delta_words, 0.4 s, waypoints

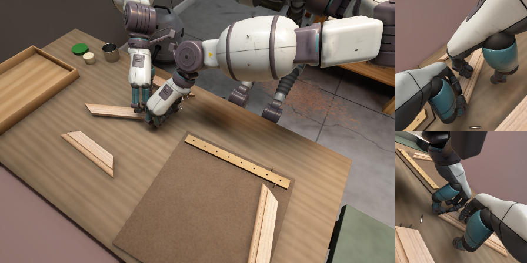R -152 604 534, -1 99 -11, -9 -12 -99, 53, tips 21 21 153, 30 94 155, 5 95 155. L -90 634 484, 1 99 12, 74 -9 67, 4, tips 24 -41 133, 26 -77 135, 9 -54 90. Base. Camera 640, 3 83 56, 100 -3 0

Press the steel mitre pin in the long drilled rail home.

R left 3 down 32 away 4 tipaway 5 tipright 1 close 1t500500500i500501501m500497502 L right 2 down 1 near 3 close 1t500500500i500501500m500499503 B500500500
